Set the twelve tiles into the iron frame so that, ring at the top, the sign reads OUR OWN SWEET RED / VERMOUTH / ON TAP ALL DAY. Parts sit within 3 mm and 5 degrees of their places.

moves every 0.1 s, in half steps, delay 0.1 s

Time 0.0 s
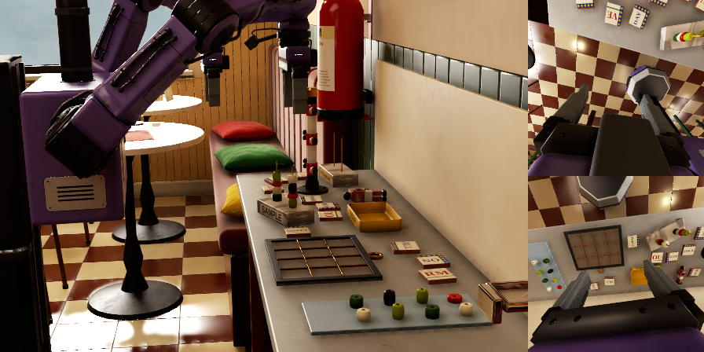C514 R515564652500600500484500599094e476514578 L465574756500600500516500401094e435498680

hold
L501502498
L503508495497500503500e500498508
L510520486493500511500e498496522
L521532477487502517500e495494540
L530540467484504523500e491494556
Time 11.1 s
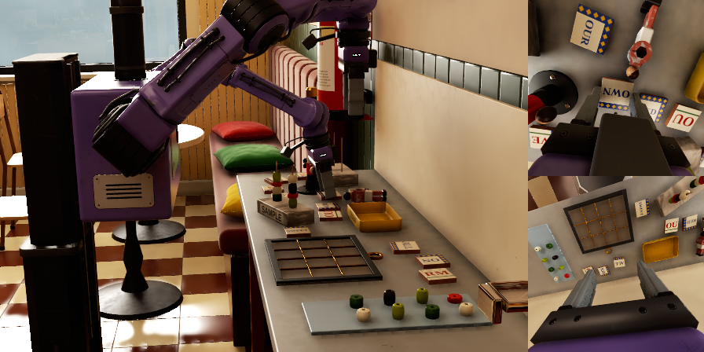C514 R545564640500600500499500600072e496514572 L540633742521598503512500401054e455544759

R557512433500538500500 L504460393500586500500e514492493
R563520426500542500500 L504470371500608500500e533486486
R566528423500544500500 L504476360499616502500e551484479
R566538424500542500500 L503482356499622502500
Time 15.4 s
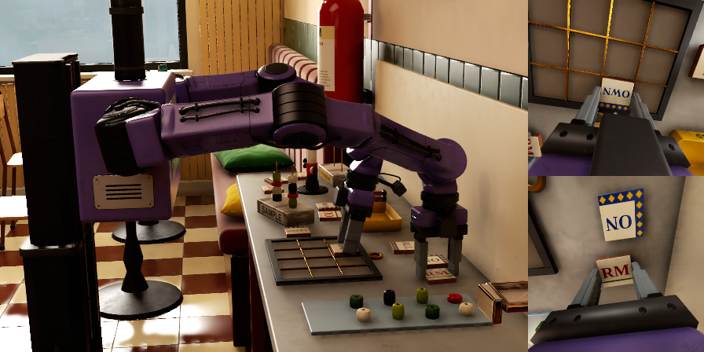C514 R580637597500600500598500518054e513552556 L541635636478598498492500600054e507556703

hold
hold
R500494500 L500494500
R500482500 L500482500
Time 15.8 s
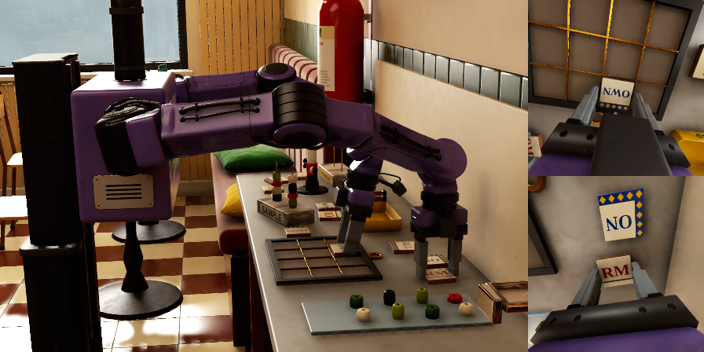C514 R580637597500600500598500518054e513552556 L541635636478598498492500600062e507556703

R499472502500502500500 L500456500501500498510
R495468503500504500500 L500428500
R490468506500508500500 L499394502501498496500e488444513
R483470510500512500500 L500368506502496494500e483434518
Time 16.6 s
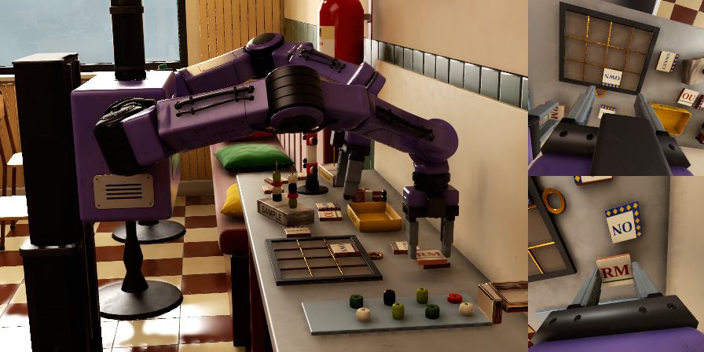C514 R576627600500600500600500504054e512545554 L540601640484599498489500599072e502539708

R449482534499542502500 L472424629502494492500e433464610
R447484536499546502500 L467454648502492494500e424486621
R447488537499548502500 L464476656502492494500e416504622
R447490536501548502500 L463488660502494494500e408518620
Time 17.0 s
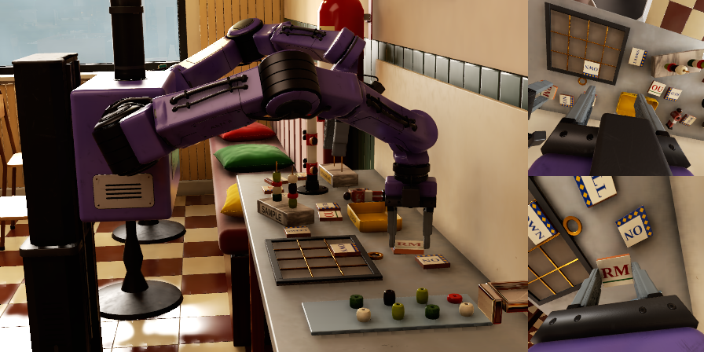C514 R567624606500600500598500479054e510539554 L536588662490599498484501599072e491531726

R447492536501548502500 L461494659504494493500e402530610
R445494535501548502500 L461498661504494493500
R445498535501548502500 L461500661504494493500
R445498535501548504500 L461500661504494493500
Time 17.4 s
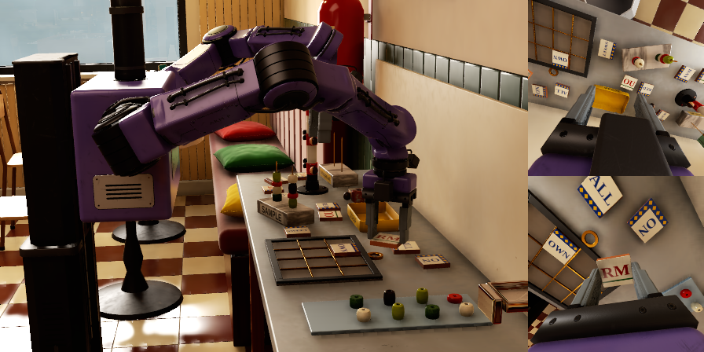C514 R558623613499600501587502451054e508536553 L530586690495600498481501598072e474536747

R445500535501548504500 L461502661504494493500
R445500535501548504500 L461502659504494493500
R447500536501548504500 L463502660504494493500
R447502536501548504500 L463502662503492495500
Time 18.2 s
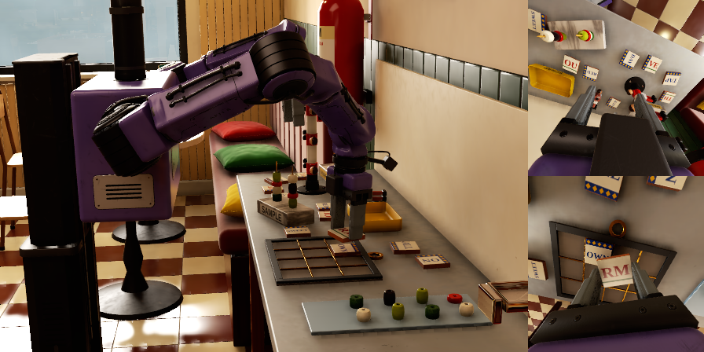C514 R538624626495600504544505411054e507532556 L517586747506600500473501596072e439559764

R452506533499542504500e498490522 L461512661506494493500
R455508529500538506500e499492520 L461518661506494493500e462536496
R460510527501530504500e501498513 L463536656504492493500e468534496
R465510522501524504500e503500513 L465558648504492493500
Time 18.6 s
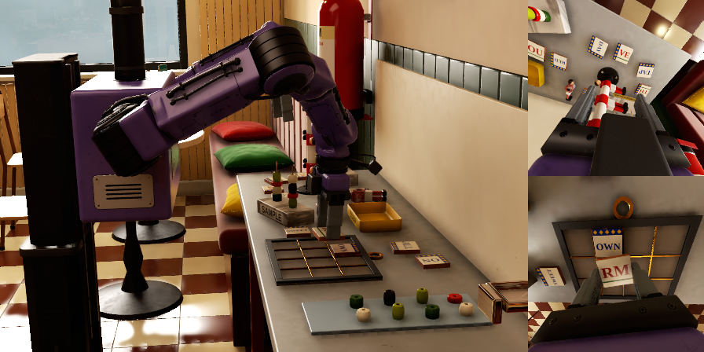C514 R530625632494600505520506402054e507530560 L511588775511599503469501595072e431569764

R473514517499518502500 L471588623504492493500
R480516511499512502500 L478622591506494493500
R488518507 L486644558506494493500
R495522503 L494652531506494493500e469570477
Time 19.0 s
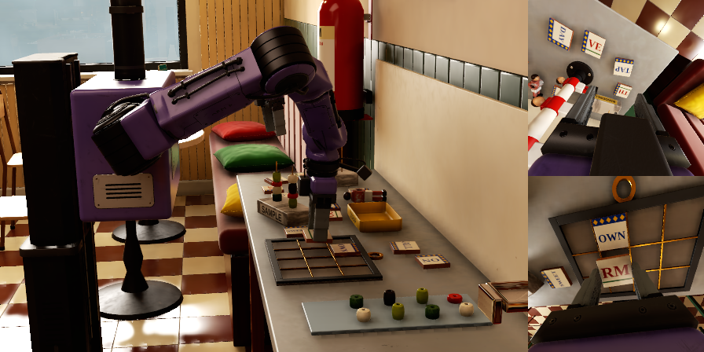C514 R525628635493600506510506401054e507531562 L507604795515599504465501594072e426575763

R498522499500502500500 L496638514506494493500e475560479
R500518500 L499618504503496495500e480550480
R500510500 L499584502503498497500
L498546499
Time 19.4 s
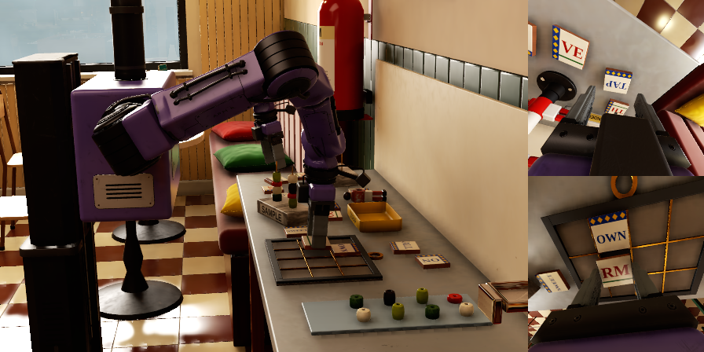C514 R525631635493600506509506401054e508532563 L506628798518598507462500593072e421586759

hold
hold
hold
hold
R501508498 L499516502
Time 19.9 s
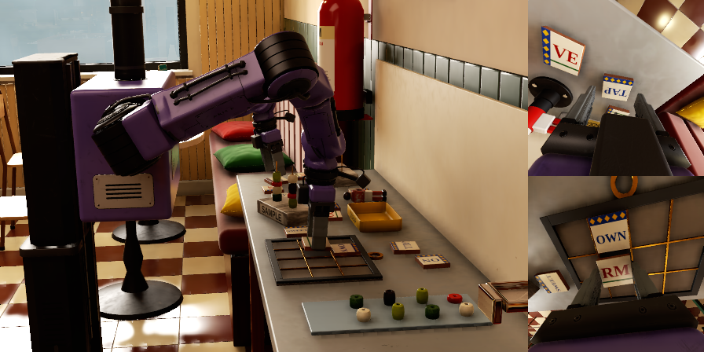C514 R525632635493600506509506401054e508533563 L506631798519598508462500593072e420588758

R501516496 L499528502
R501516496 L500530500
L502520501
R503502497 L500510500
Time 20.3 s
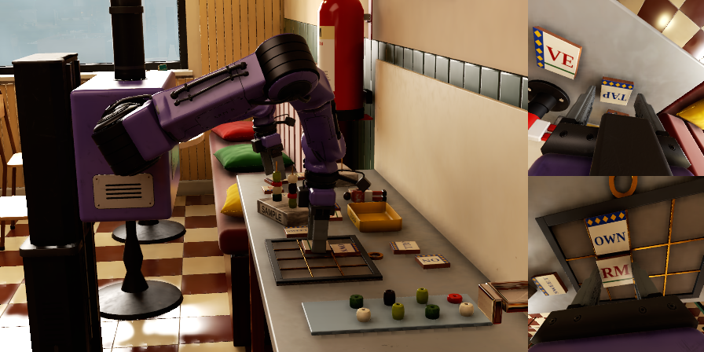C514 R525634635493600506508506401054e509534563 L506635798519598508462500593072e420588758

R503502495 L500504500501500498478
R503506497494500492500
R500510500489500487500
R498510499489500487500
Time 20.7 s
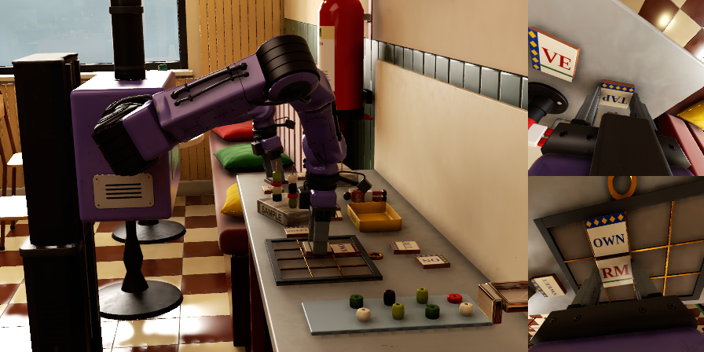C514 R526634634494600505509506401054e509534564 L506636798519598508462500593054e420589758

hold
L500498500500500500495
hold
hold
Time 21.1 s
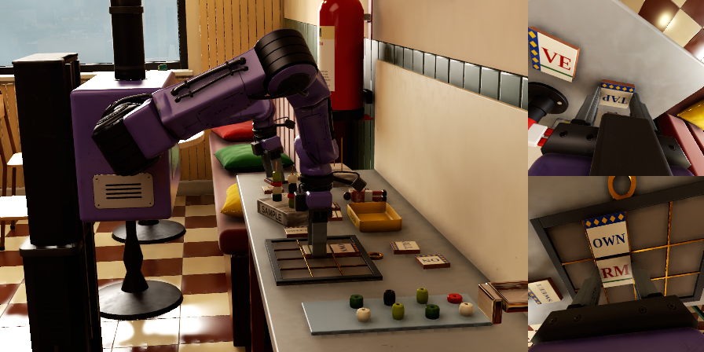C514 R525636634500600500509500400054e508532568 L506636798519598508462500593054e420589758

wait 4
L499498498
hold
hold
hold
R501500498500500500510
R501500498500500500508
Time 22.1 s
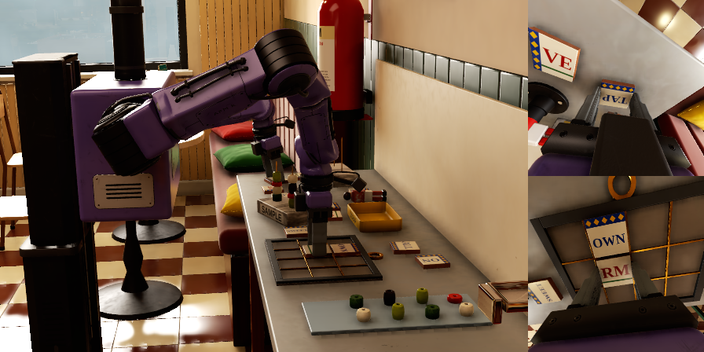C514 R525636634500600500509500400054e508532568 L506636798519598508462500593054e420589758

hold
hold
R500498500 L500498500
R499486502 L500486500
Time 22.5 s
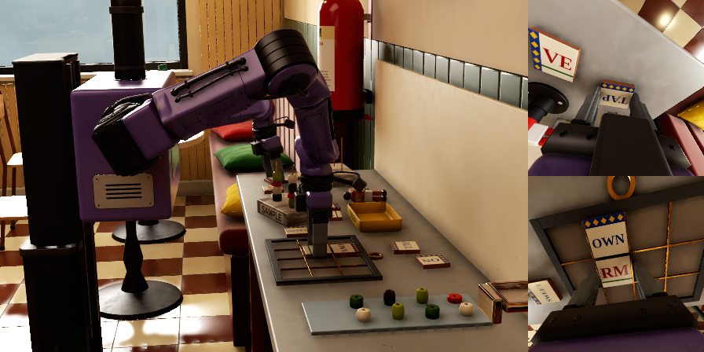C514 R525636634500600500509500400062e508532567 L506636798519598508462500593054e420589758

R500476500498500499510 L501470498
R502472501500498500500 L502442494
R504476501500496500500 L501416488500502500500e504482507
R510482501500492500500 L502388469499504502500e504476509
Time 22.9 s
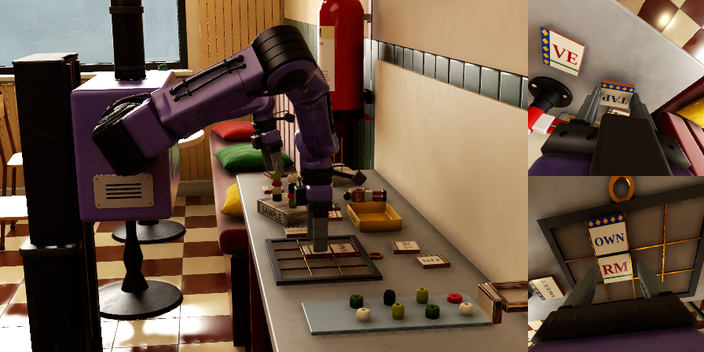C514 R526632634500600500509500400072e508530567 L506630798520598508462500593054e420587758

R516484500500490500500 L502368447499506502500e506474510
R522486502500486500500 L503366418499506502500e503466511
R526486503500482500500 L505374396500508500500
R530490504500478500500 L506390375500508500500
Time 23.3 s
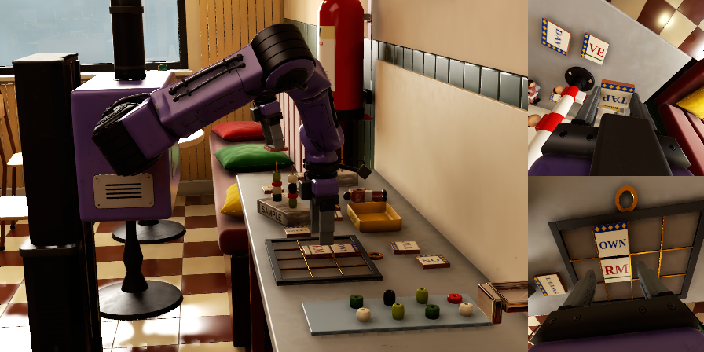C514 R529629635500600500516500401072e507530566 L507607787520598507465500594054e420583760

R534490505500474500500 L506406363499508502500
R538492506500470500500 L507422351499508502500
R542492507501466498500 L506436344498508501500
R544494506501462498500 L506450338498508499500
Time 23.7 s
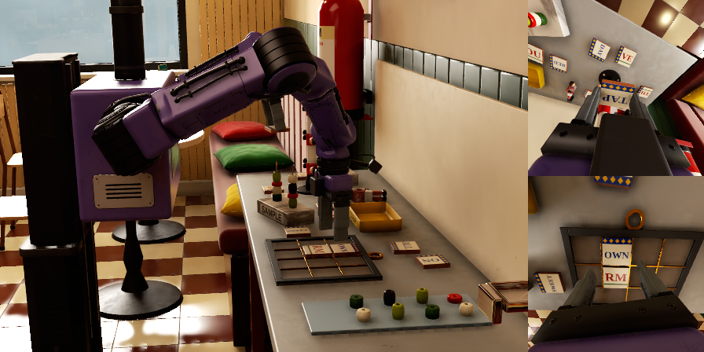C514 R535627635499600500532500405072e508531567 L507591763520598507469499595054e421576762

R546494506501460498500 L507460336500508500500
R546494506500460500500 L505470334500508500500
R548496507500462500500 L506478332500508500500
R546498506500462500500 L506488332501508498500
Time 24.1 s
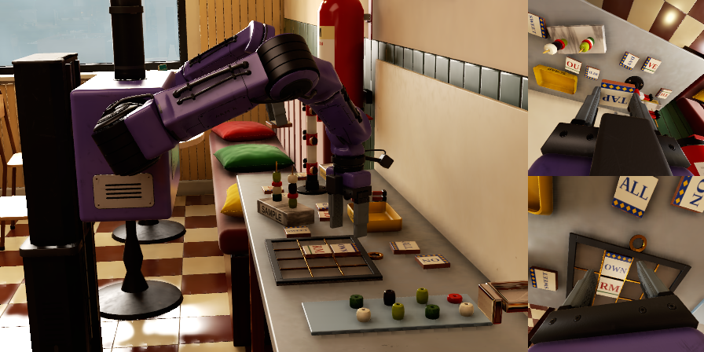C514 R543626637500600500554500416072e509534569 L508584735521598507474498597054e428568764

R545500508500460500500 L506494330501506498500
R546500506500460500500 L506504330501506498500
R546502506502460501500 L506510330501508498500
R546502506502460499500 L506520332501508498500
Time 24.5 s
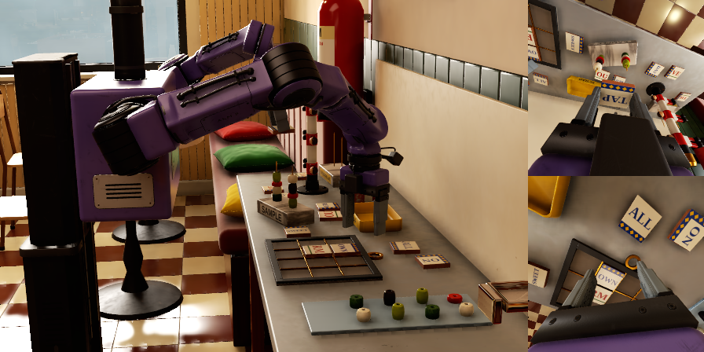C514 R551626638499600499573500432072e511538572 L509583705522597508478497597054e443555763

R546504506501460498500 L506526332501508498500
R546504506501460498500 L505536334501508498500e637418414
R544504508500460500500 L505546336501508498500e638432396
R542504507500462500500 L506558340499508498500e633454380
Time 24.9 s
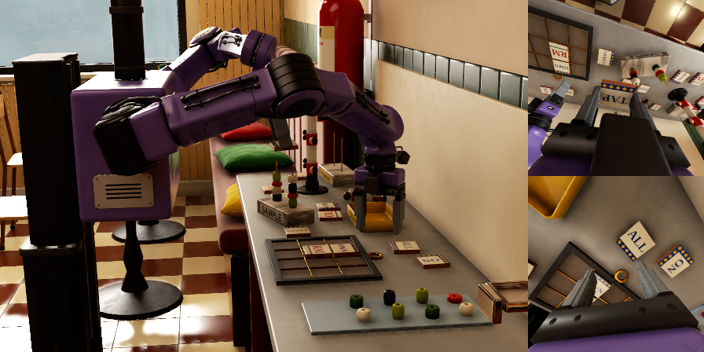C514 R559627639500600500588500452072e512542575 L510588676523597509482495598054e466537752

R540506506500462500500 L505568344499508498500e624470368
R534508505501462498500 L504584354501508498500e615494363
R532508504501462498500 L503598364501508498500e603516362
R528508503501466498500 L504616385501508498500e587542374
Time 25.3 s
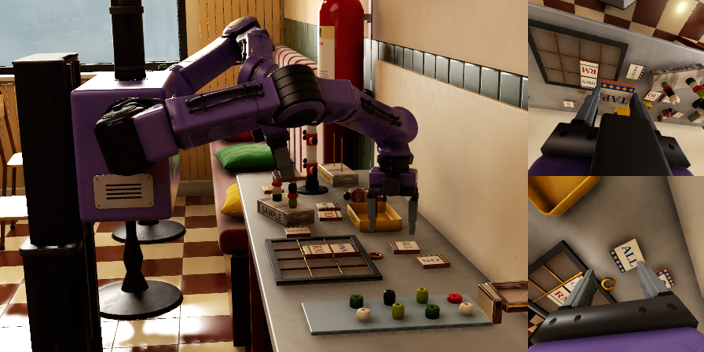C514 R566628640500600500597500474072e513547580 L510601649525596510487494599054e488530729

R526508505500468500500 L502626407499508498500e570558392
R522510504500474500500 L500622440e551566425
R517510505500478500500 L501604467e535560455
R512510503500482500500 L499574487498502499500e520546479
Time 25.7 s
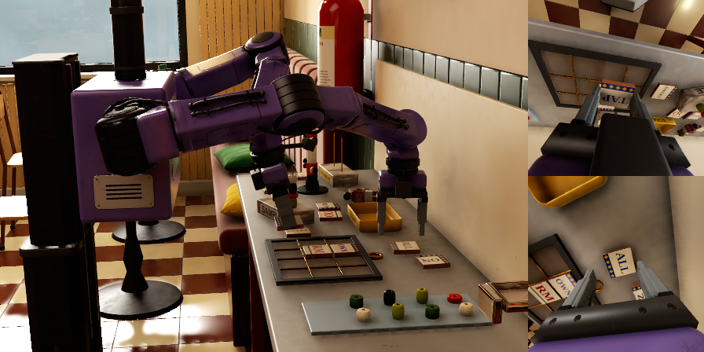C514 R571630640499600500600501492072e513551584 L511622634526596509490493599054e502539709

R508508502501486498500 L499548496
R506508502501490498500 L498528499
R502508501500494500500 L500514500
R502504501500496500500 L500506500
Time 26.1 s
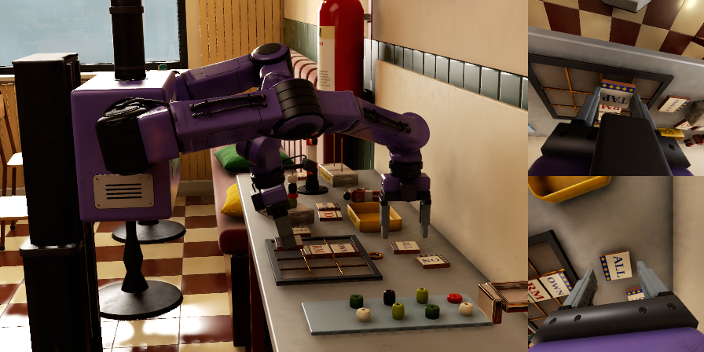C514 R572631641500600500600500501072e513554586 L510630633526596508491494599054e504545706

R500502500
hold
L500500500
hold
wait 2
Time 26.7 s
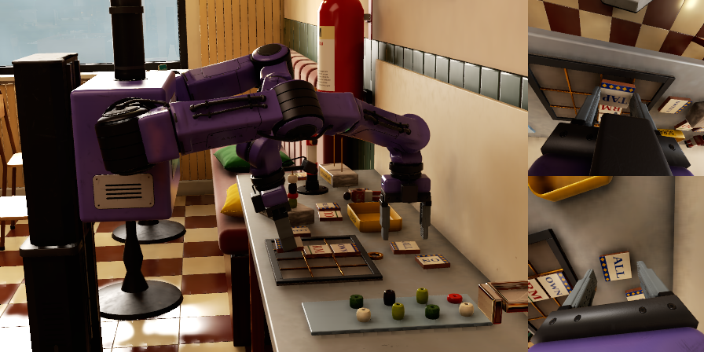C514 R572632641500600500600500502072e513554586 L511631633526596508491494599054e505546706

L500500500
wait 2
R500514500500502500500 L499510502501500498500
R501528498 L498518501
R501532498500502500500 L498518501
R501522498 L499510498
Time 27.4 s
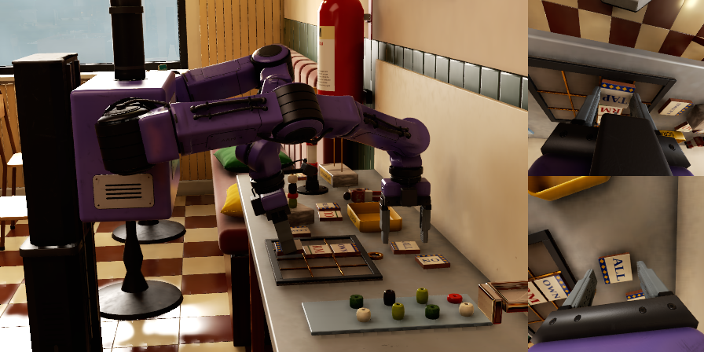C514 R572635641500600500600500501072e513556586 L510633634527596509491494599054e505546705

L497502495
R498502499500500500478 L495502495
L497504497492500506500
R500500500 L500510500487500511500
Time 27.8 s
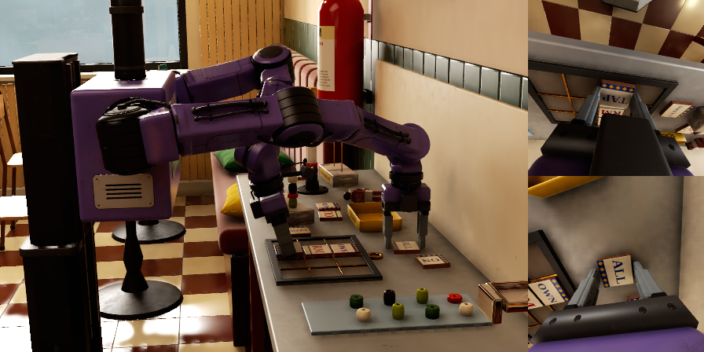C514 R572637640500600500600500501054e513557586 L510634633527596509491494599054e505547704

L501510502487500511500
hold
R500500500500500500495
hold
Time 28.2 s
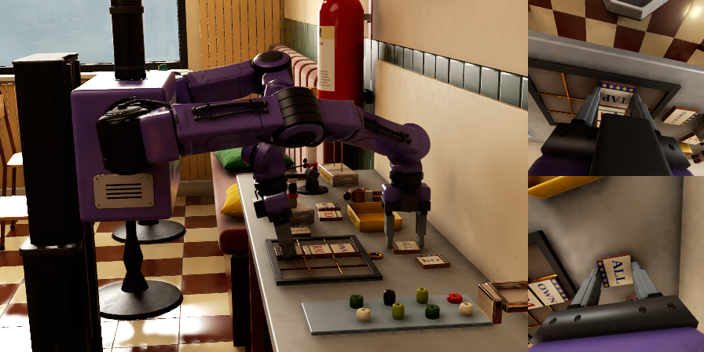C514 R572637641500600500600500501054e513557587 L510635633521598502491500600054e505550709

hold
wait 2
L500500500500500500510
L500500500500500500508
hold
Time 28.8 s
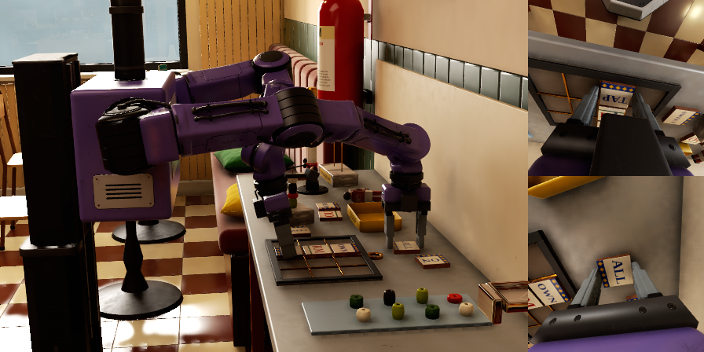C514 R572637640500600500600500501054e513558587 L510635633521598502491500600064e505550709

hold
R498494499 L498494499e499502502
R498482499 L498482499499500502500e497498510
R496470499 L498460501499496502510
R494462498 L501434504499486502500
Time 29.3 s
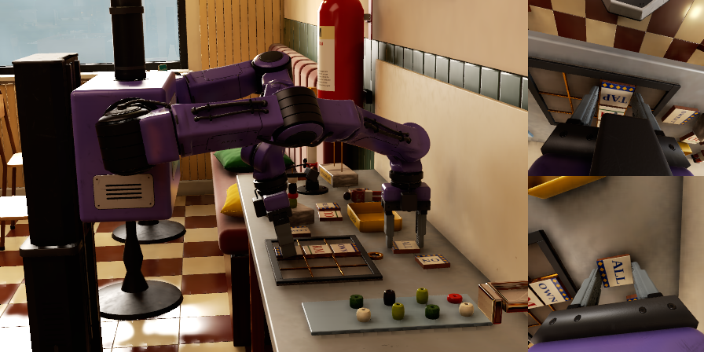C514 R572636640500600500600500501054e513557586 L510634633521598502491500600062e505550710

R483462493 L498408516499470504500e477434517
R470462488 L498384532498448508500e463418529
R453464481500498500500 L495372557497430510500e447412550
R440468478 L495372579495420511500e429416570
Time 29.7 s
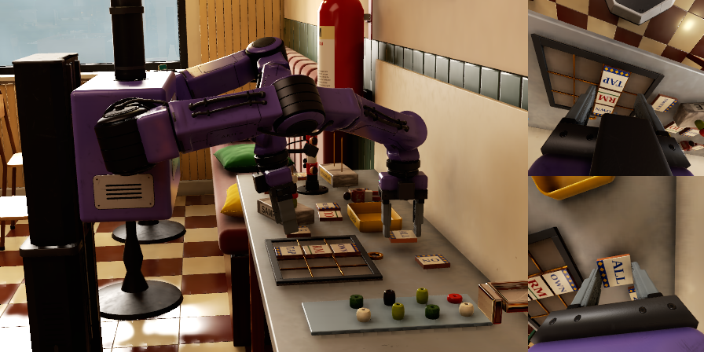C514 R570629639500600500600500501054e513551582 L510620636518598504475500597072e501540713

R428474475 L492384599495414511500e415430587
R422480473500498500500e487444441 L491398618493412511500e401448600
R421484471502496501500 L492414630493412511500e392470608
R419488470502496501500 L493430641492412508500e386494610
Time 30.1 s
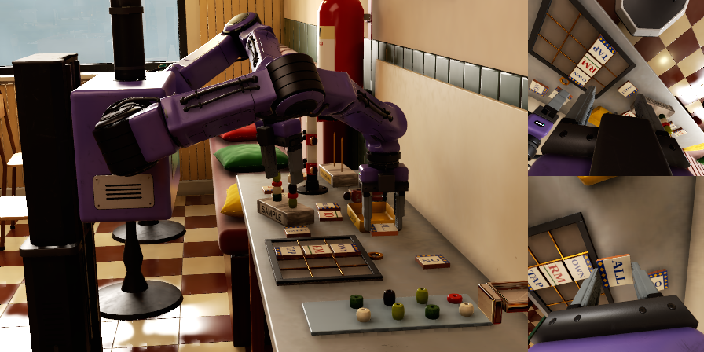C514 R558624635501600500600499502054e512541571 L509599652509599507431501573072e487527728

R419494470502496501500 L494448647492412508500e382518607
R419498470502498499500 L493464651490412506500e378540600
R419500470502498499500 L494478654491412504500e380562592
R419502470502496499500 L494490654491412502500e385584581
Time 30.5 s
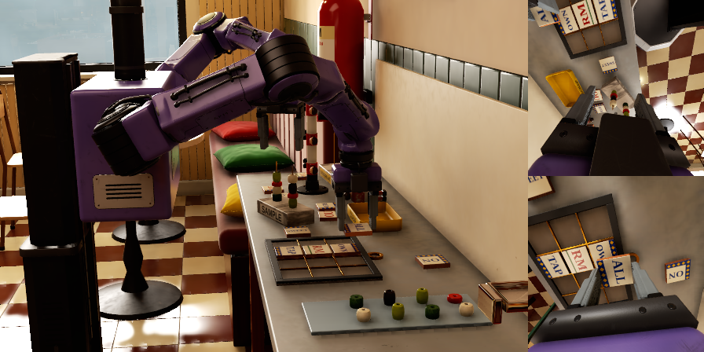C514 R544623630502600502600498505054e508533561 L509588677502600503404501527072e466529748

R419502470502496499500 L496504654489412501500
R421506469502496499500 L498518655490412499500
R421508469502498499500 L498532653490412497500
R425510472502498499500 L497546650493412496500
